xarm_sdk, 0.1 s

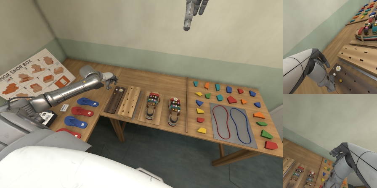R 545 70 623, 0 0 -100, 100 0 0, 104, tips 9 -10 133, 25 112 135, 7 113 135, -11 113 131. L 579 467 100, 6 -2 -100, -97 24 -6, 15, tips 16 -28 122, 18 -73 124, 7 -47 80, -11 -43 71. Base. Head 24 52. Camera 124 34 762, 56 25 -79, 41 -91 0
right.set_servo_cartesian([545.1, 70.1, 622.6, -179.9, 0.1, 90.0])
right.set_gripper_position(850)
right.move_thumb(8.8, -10.0, 133.1)
right.move_index(24.9, 112.2, 134.9)
right.move_middle(6.5, 112.7, 135.3)
right.move_ring(-11.4, 113.1, 131.3)
left.set_servo_cartesian([578.9, 466.7, 100.0, -176.5, -0.5, -104.0])
left.set_gripper_position(126)
left.move_thumb(16.1, -28.4, 121.9)
left.move_index(17.7, -72.9, 123.9)
left.move_middle(7.0, -47.2, 79.8)
left.move_ring(-10.6, -43.2, 71.0)
base.move(0.0, 0.0, 0.0)
head.move(24.2, 51.7)

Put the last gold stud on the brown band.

right.set_servo_cartesian([545.5, 69.8, 622.6, -179.8, 0.1, 90.0])
left.set_servo_cartesian([579.4, 471.9, 58.5, -176.5, -0.2, -103.9])
left.set_gripper_position(129)
left.move_thumb(16.3, -28.3, 121.9)
left.move_index(17.6, -72.7, 123.9)
left.move_middle(6.9, -47.2, 80.0)
left.move_ring(-10.6, -43.2, 71.1)
